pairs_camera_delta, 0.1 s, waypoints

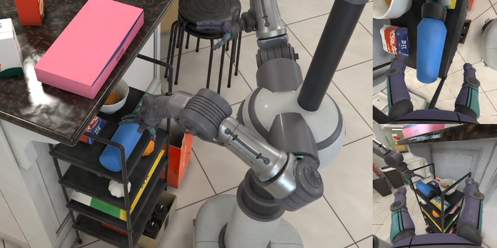R 61 -249 1310, -90 36 -25, -44 -73 52, 83, tips 0 -50 96, 8 49 97, -8 49 97. L -134 16 1285, -37 34 87, 85 50 16, 83, tips 0 50 96, 8 -49 97, -8 -49 97. Camera 1812, 6 -61 -79

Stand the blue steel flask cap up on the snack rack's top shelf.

R: position x=+0 y=+0 z=+0 | L: position x=-15 y=+4 z=+17 rotation rx=-6.8 ry=-3.3 rz=+2.5
